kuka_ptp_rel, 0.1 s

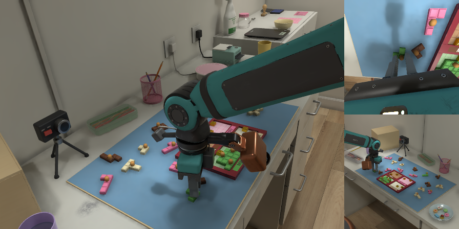R joints -4 -3 123 0 60 159, 572 36 32, 0 0 -100, 43 -90 0, 20. Camera 261 430 527, 59 -64 -50, -77 -64 -9

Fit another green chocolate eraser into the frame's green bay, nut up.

PTP_REL {A1 0.04, A2 0.04, A3 -0.02, A4 0.01, A5 0.06, A6 -0.05}
GRIP(0.1)
